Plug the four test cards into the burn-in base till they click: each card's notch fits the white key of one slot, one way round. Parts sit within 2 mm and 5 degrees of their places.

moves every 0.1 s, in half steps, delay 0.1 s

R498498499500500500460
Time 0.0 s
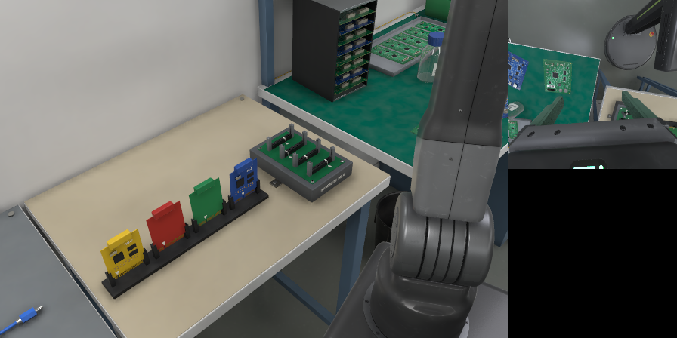C540 R600618466500600500445500417110e565521390

R489500495500496500460
R474504491500490500460
R452508485500482500500
R426514476500472500460
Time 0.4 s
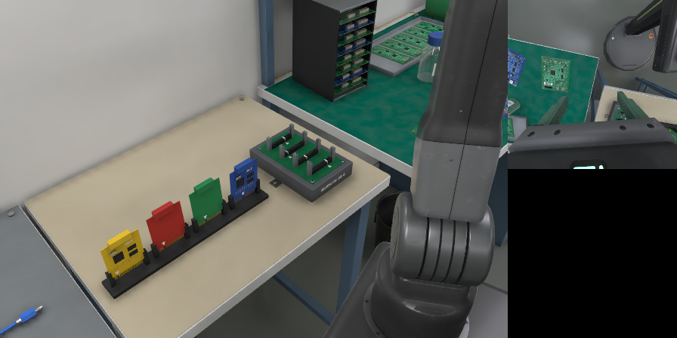C540 R596619465500600500449500414082e564520388

R408518470500464500460
R402518468500460500475
R400518467500458500500
R400520467502460501500
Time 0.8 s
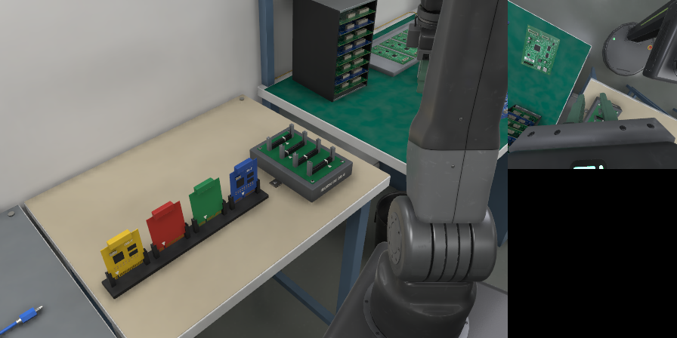C540 R576623458501600500475500403028e559519381

R400520467500460503500
R400518467499460502500
R399518469500460500500
R399520469499460502500
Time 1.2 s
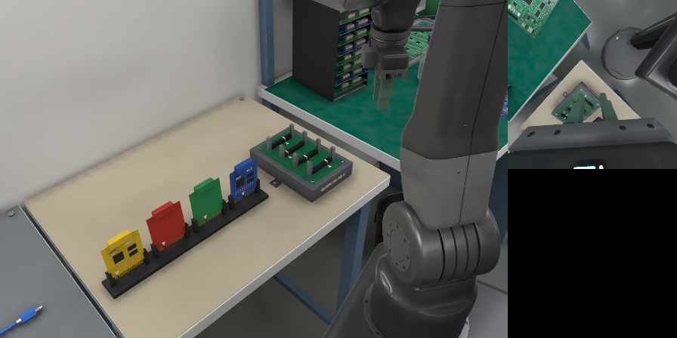C540 R554628451501600500506500400028e555518375

R399520469500458503500
R399520469500458503500
R399518469499460502500
R400520467499460502500
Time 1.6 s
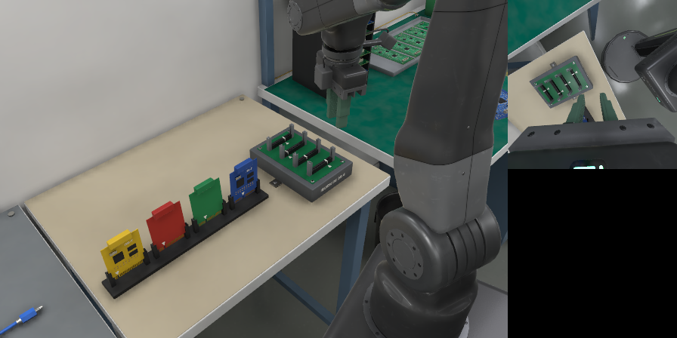C540 R532632444501600500537500407028e552518373

R399520469499462502500
R401522470499464502500
R405528471500470503500
R411534473500482503500
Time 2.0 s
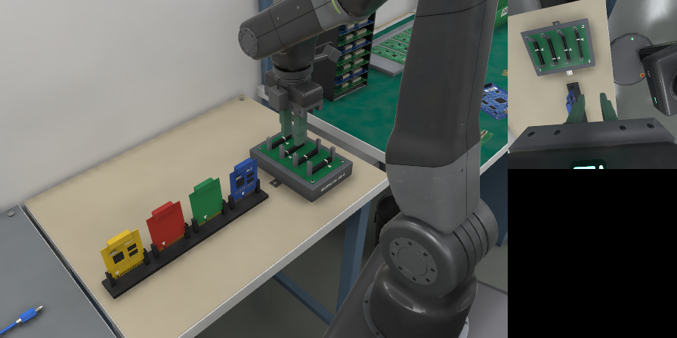C540 R510637437501600500562499421028e546518376

R434536479499492502500
R462534487
R484522495
hold
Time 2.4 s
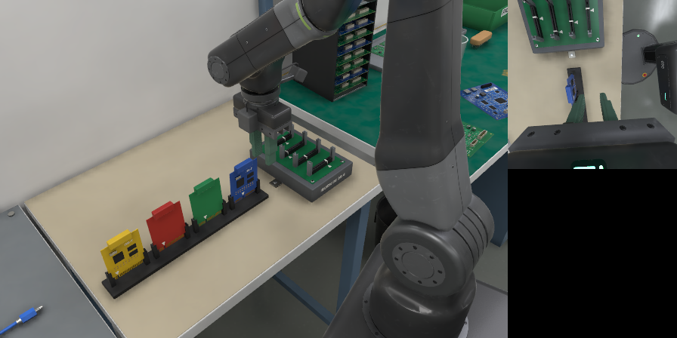C540 R499644433501600500567499425028e537520380

hold
hold
hold
R494502505
R485504514
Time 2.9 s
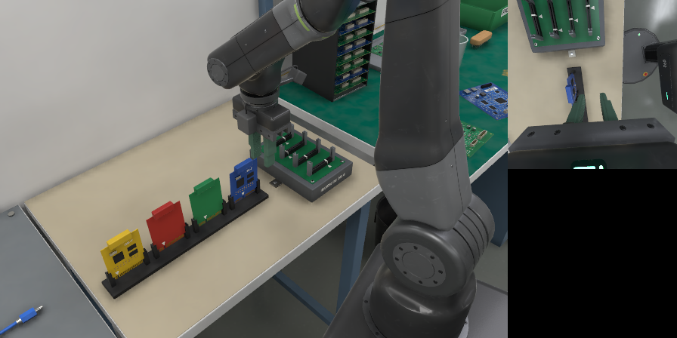C540 R498645433500600500566500425028e536521380

R472508524
R465512531
R460522535
R464532533
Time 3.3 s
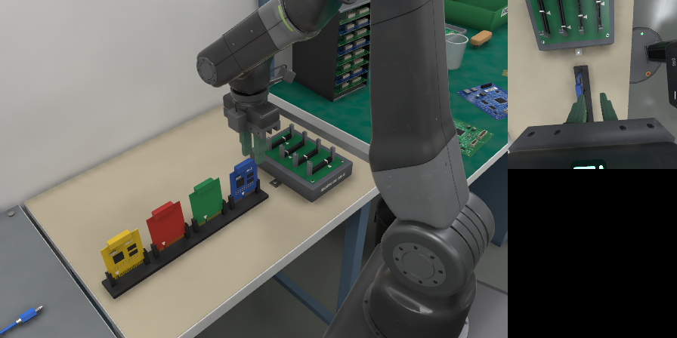C540 R492647438500600499566499425028e530523385

R478542521
R493548507
R500540500
R501524498
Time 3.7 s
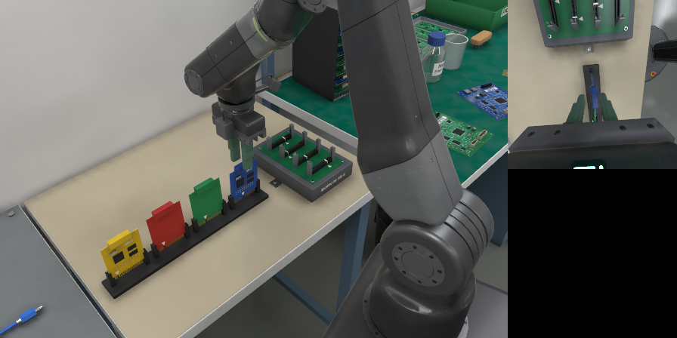C540 R487655443500600499566499425028e521528393

R501510498
hold
hold
R501498498500500500472
hold
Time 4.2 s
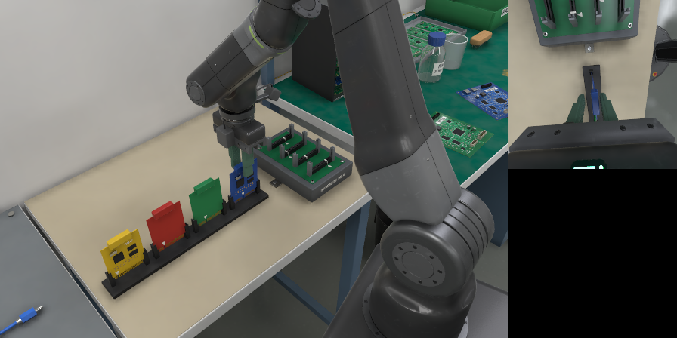C540 R487660443500600499566500425028e519529395

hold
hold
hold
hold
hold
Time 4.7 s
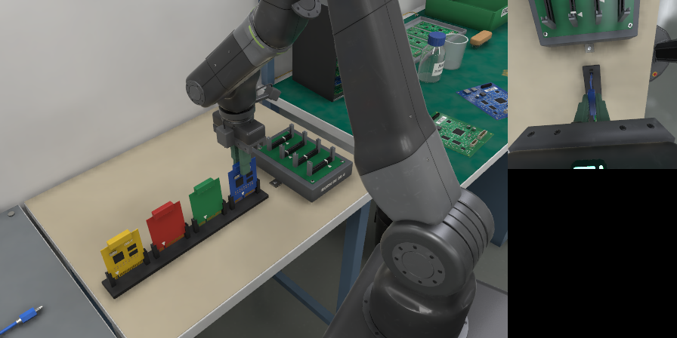C540 R487660443500600499566500425011e519529395

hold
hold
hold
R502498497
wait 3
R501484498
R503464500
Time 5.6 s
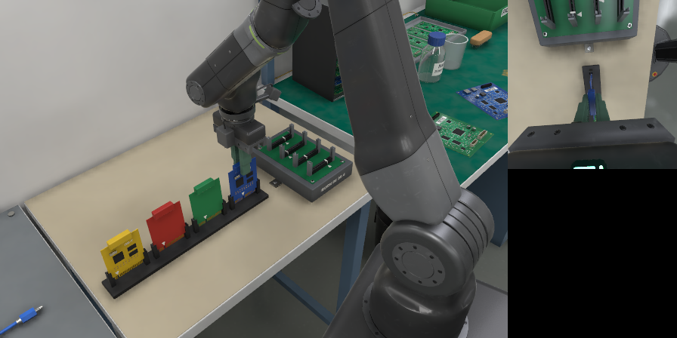C540 R487659443500600499566499425011e519529394

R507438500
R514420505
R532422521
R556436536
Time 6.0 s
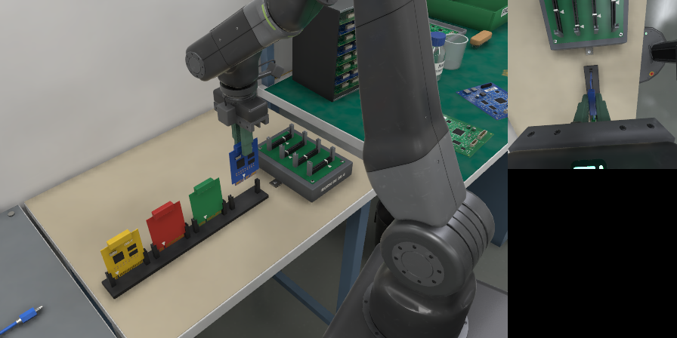C540 R489645445500600500566500425012e527525389

R572456547
R580476553
R583490556501500498500
R583496556
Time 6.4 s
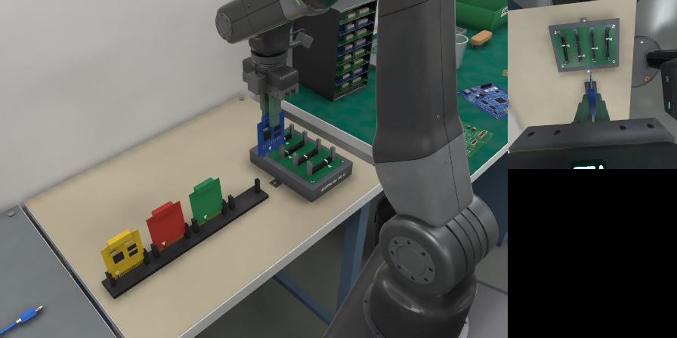C540 R505637456500600499566500425011e536522388

R583506553
R575516547
R549522531
R524524515
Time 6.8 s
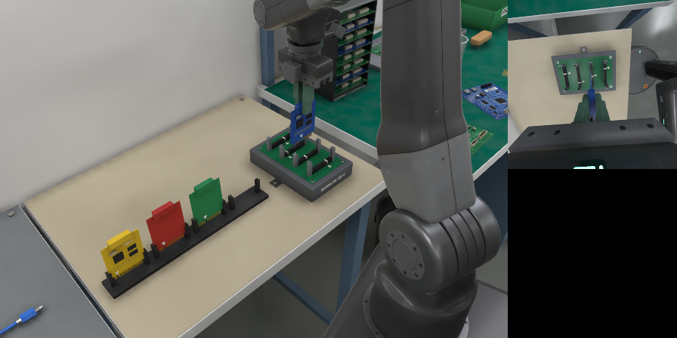C540 R522639467500600499566500425011e540524395

R508514503
R501504498
hold
hold
R500508500
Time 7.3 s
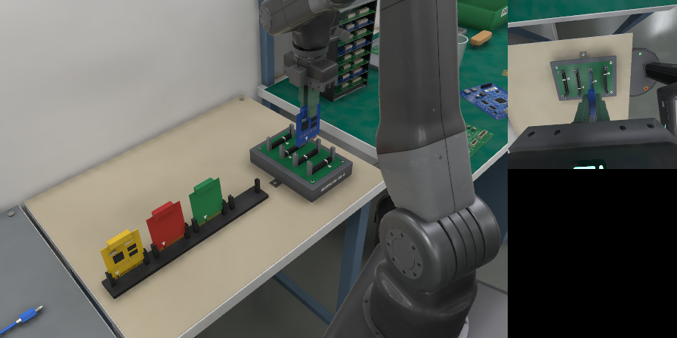C540 R524642468500600500566500425011e540525398

R500516500500498500500
R500522497
R500526497
R501528498
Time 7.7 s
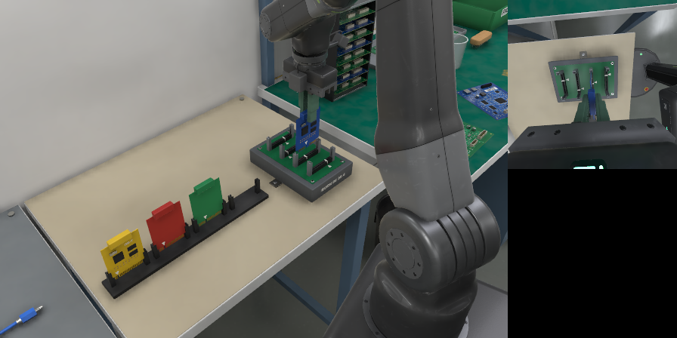C540 R523646468500600500567499426011e539526400

R501528498
R500524497
R500522497
R500518497
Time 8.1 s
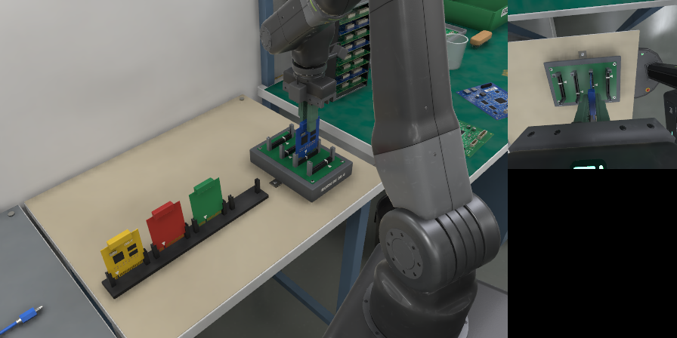C540 R523652468500600500567499426011e537528404

R501520498
R501520498
R500518497
hold
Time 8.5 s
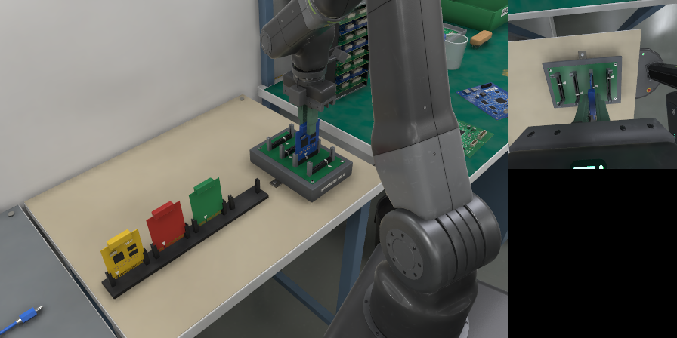C540 R523653468500600500567500426011e536528405

hold
R501506498
R501496498
R500494497
hold
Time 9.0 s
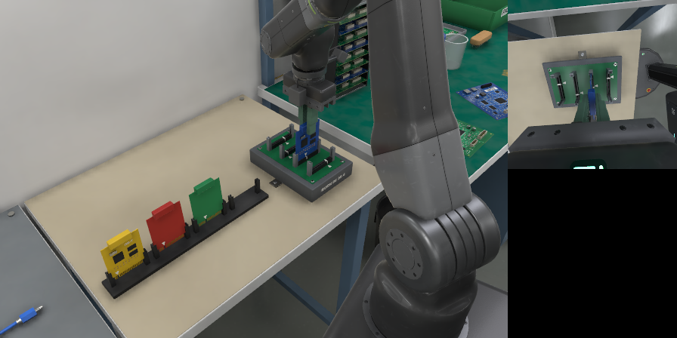C540 R523653468500600500567500426011e536528405

hold
R502496497500500500517
R502498497
hold
hold
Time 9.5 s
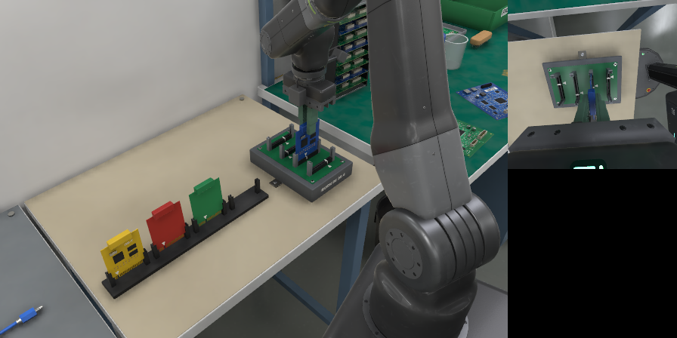C540 R523653468500600500567500425011e536528405

R500498497
hold
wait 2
R501484498
R498464496
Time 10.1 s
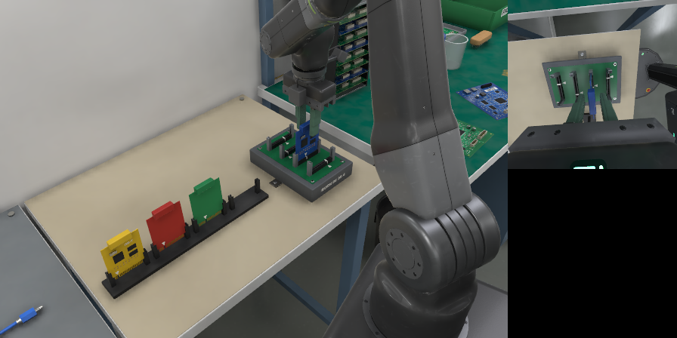C540 R523653468501600500567499426028e536528405

R487444488502500501500
R472436477
R451452462
R432476448
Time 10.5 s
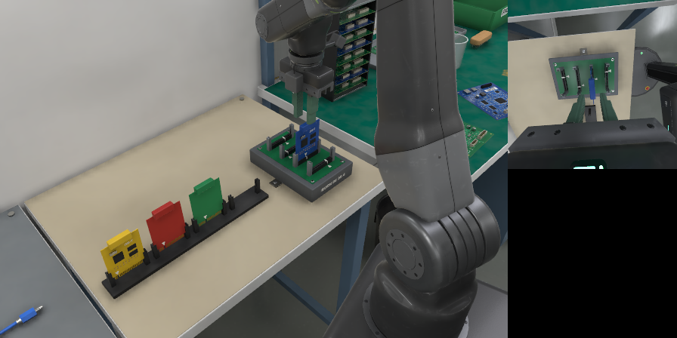C540 R520642466500600500567500426028e539524397

R424494442
R423500439
R423504439
R424504442
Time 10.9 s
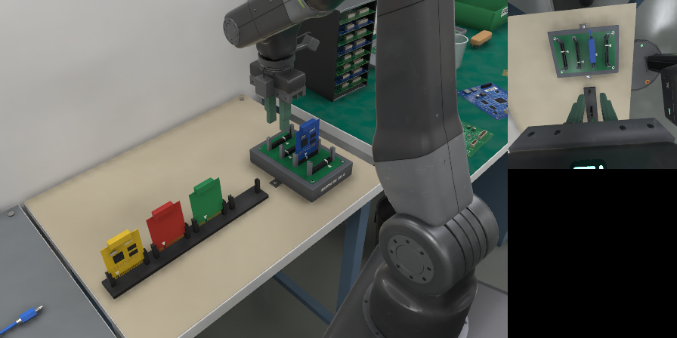C540 R504640454501600500567500426028e536523389

R424504442
R424506442499502502500
R424508442
R424510442
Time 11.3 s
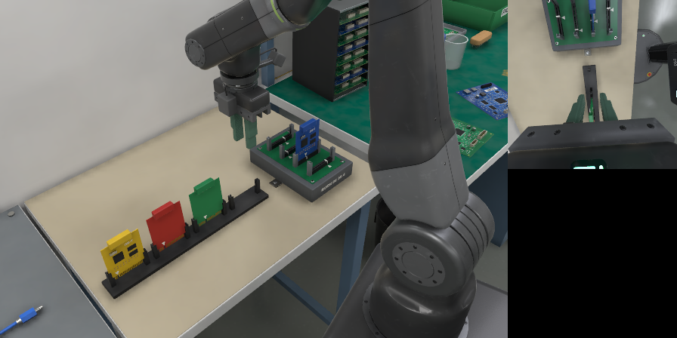C540 R487641441501600500566500425028e530523384

R427516444
R436524451
R459528468
R482526484
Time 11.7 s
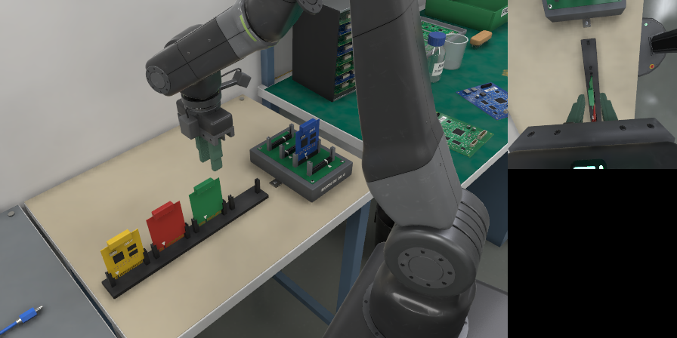C540 R471645429501600500566500425028e522525382

R495514494
hold
hold
hold
hold
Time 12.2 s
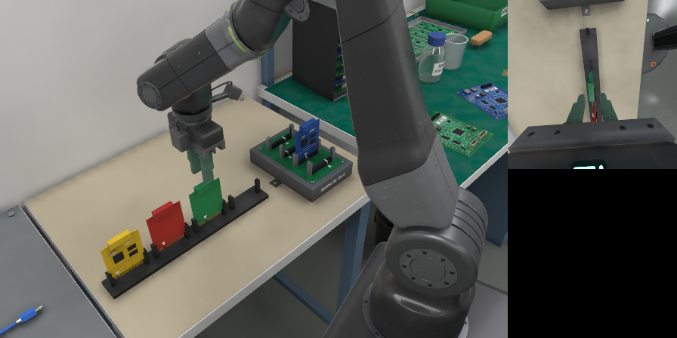C540 R468648427500600500566500425028e519526382

R504516498
R504534498
R503542500
R503542500
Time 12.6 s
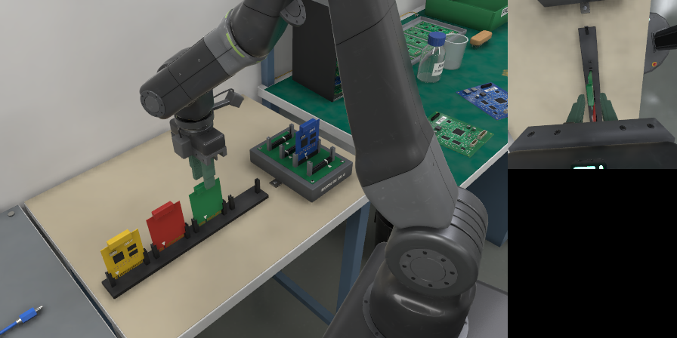C540 R469653427500600500566500425028e517527383

R503532500
R501518498
R501506498
hold
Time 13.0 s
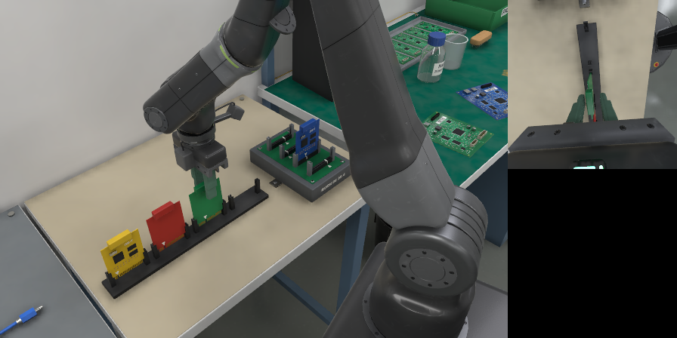C540 R469659427500600500566500425028e512530386

hold
R503500500500500500472
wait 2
R501498498
hold
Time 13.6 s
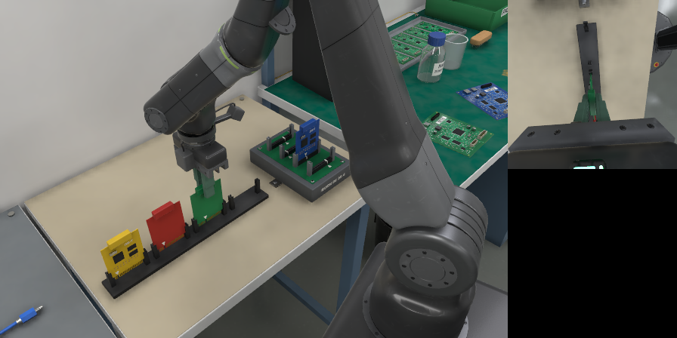C540 R469660427500600500566500425011e512530386

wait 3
R501488498
R503474500
R503454500
R503436500500504500500
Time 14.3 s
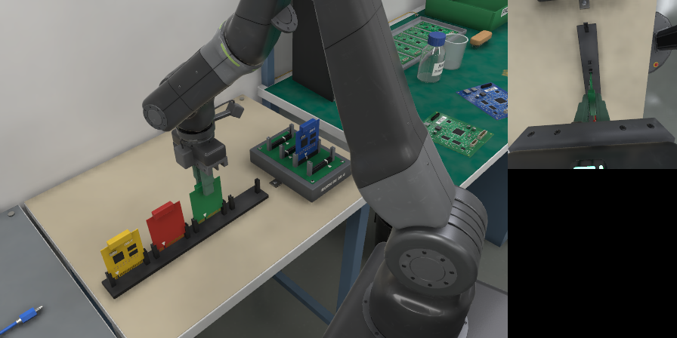C540 R469657427500600500566500425011e514529385

R506428505500520500500
R511428513500538500500
R518434523500564500500
R524442535500584500500
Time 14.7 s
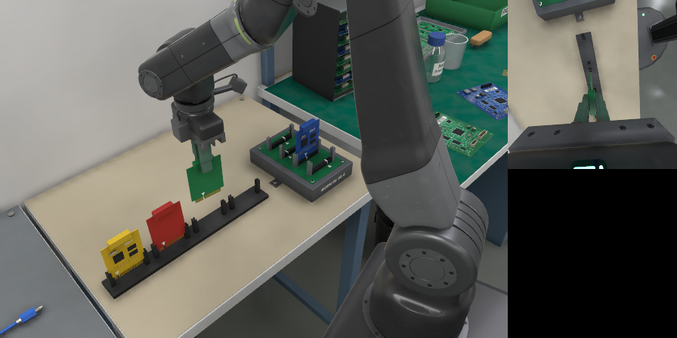C540 R470644428500600500558500418011e523524381

R533456546500594500500
R540470554500596500500
R542482558500596500500
R544492559500598500500
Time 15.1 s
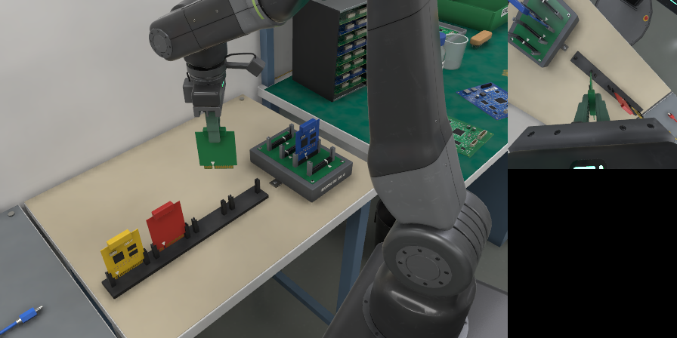C540 R477632438500600500487500401011e530523382

R545498560500598497500
R544498562501596498500
R544500559500596500500
R544500559500598500500
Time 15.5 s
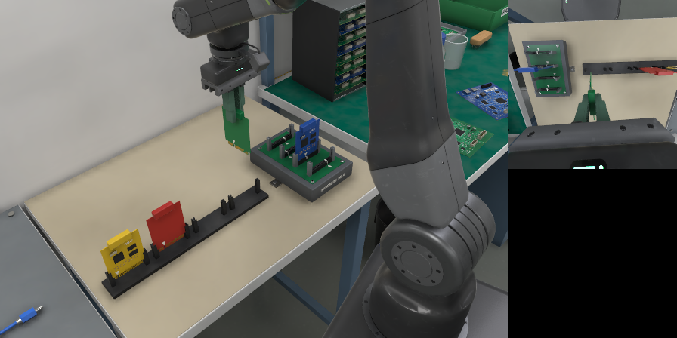C540 R486631452500600500423500436011e531524387

R544498559501598498500
R544498559501596498500
R544500559502596501500
R545502560502596501500
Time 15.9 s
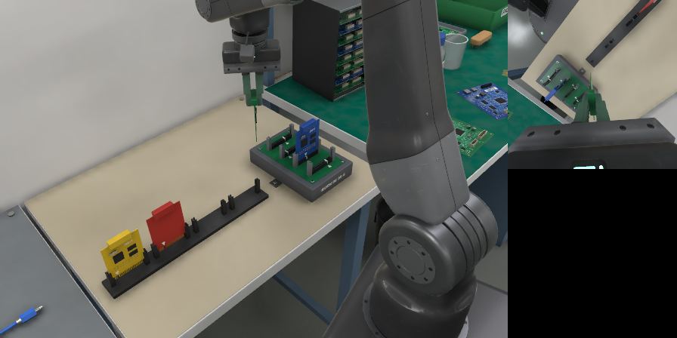C540 R496631466500600499400500506011e532525395

R544508559501588498500
R542516555501574498500
R535530547500550500500
R529538538500524500500
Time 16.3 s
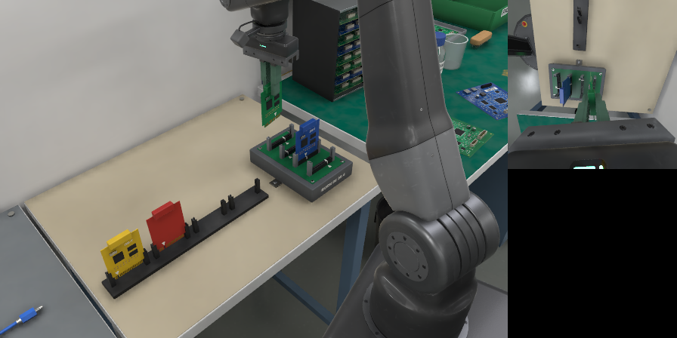C540 R505633479500600500425500567011e532529404

R516534522503508500500
R506524505
R502512497
R502502497500500500500
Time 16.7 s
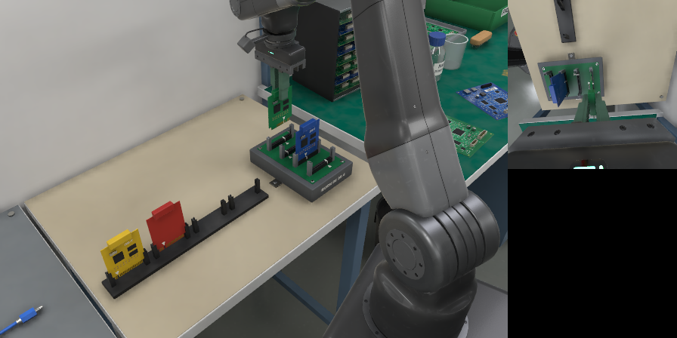C540 R509641485500600500433500575011e531532410

hold
R500498497
hold
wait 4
R501506496
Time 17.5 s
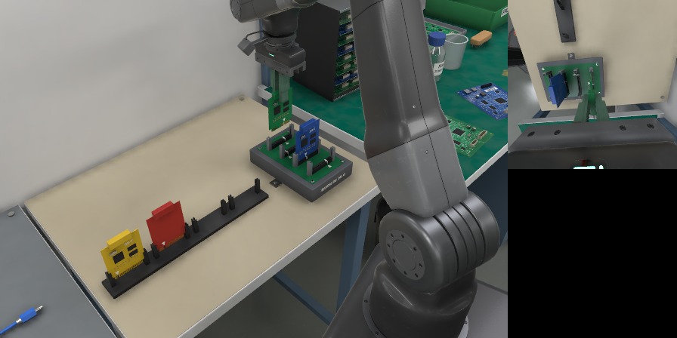C540 R509642485500600500434500575011e531532411

R501518496
R500524497
R500526497
R501528496
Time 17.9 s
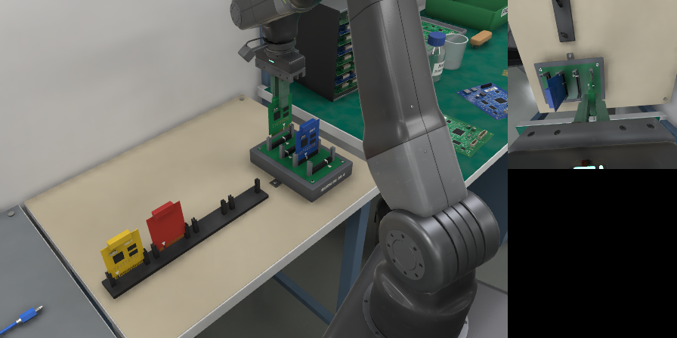C540 R509646485500600500434500575011e530533412

R501528496
R501524498
R501520498
R501518496
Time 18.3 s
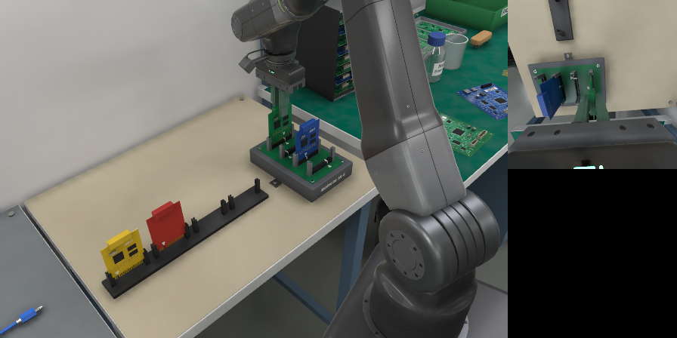C540 R509652485500600500434500575011e529535415

R501520496
R500520497
R500518497
hold
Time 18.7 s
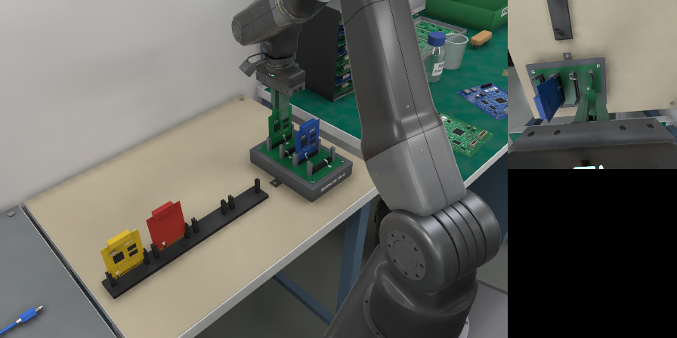C540 R509653485500600500434500575011e528536416

hold
R500506497
R500496497
R500492497
hold
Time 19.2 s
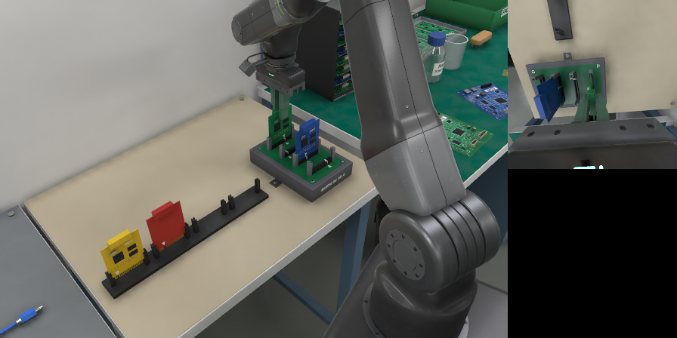C540 R509653485500600500434500575011e528536416

hold
R501496496502500501517
R501498496
hold
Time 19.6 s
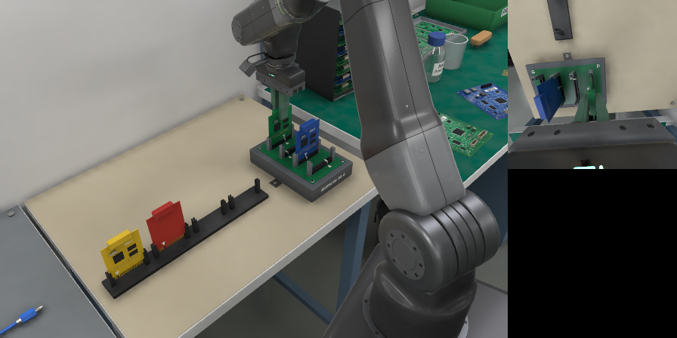C540 R509653485500600501434499575011e528536415

R500498497
hold
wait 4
R502482497
R499462494
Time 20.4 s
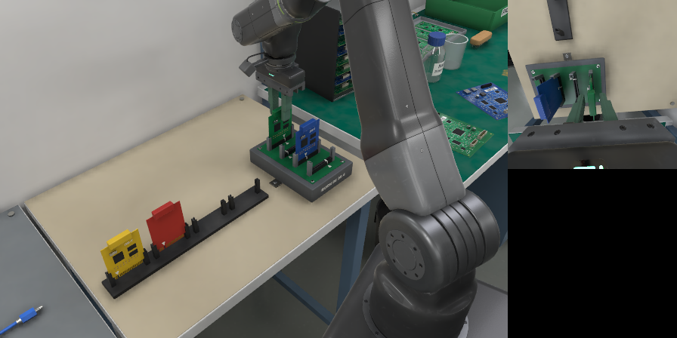C540 R509653485500600500434500575028e528536415

R490442483500500500500
R478434469
R459450448
R446474428
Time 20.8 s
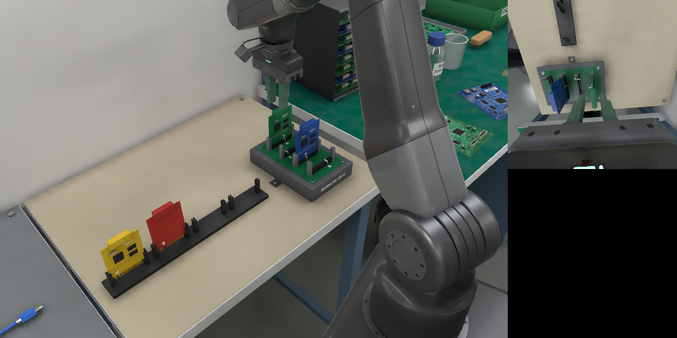C540 R506642482500600500433500575028e530531408

R437490420
R437498420
R438504418
R438504418
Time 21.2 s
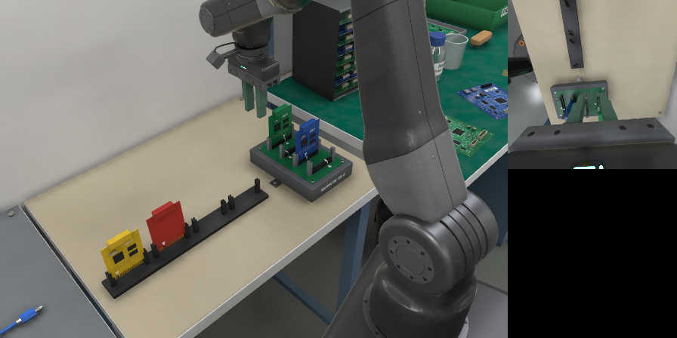C540 R493639465500600501434500575028e528527397

R438504418
R439502421
R439502421
R439504421
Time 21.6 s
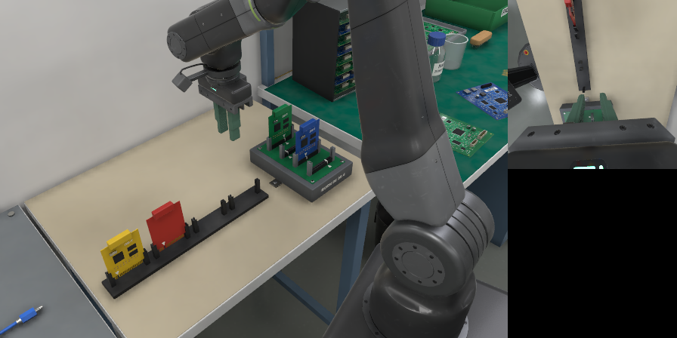C540 R479640447500600501434500575028e525526389

R439504421
R439502421
R439504421
R439508421
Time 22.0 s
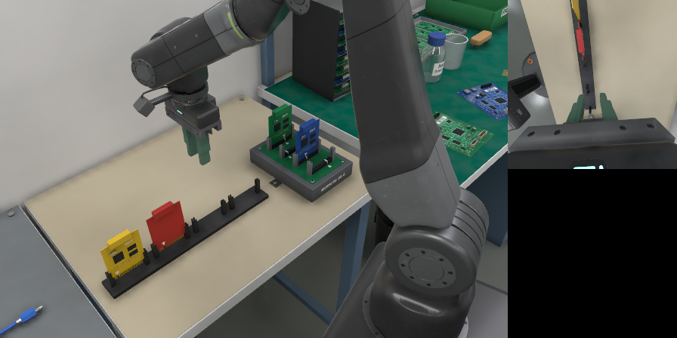C540 R465641430500600501434500575028e521525382

R442514423
R448522432
R467526456
R485524479
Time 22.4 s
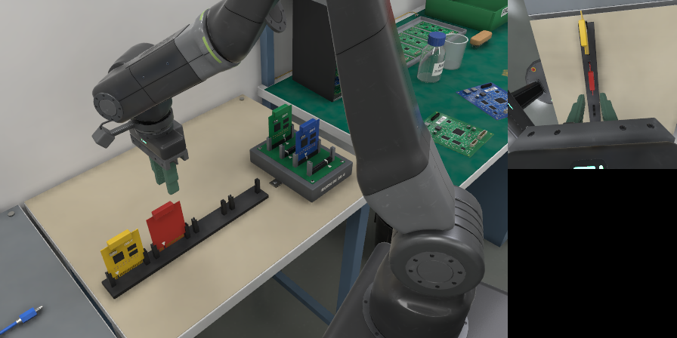C540 R452644413500600501434500575028e514527376

R497514493
hold
hold
hold
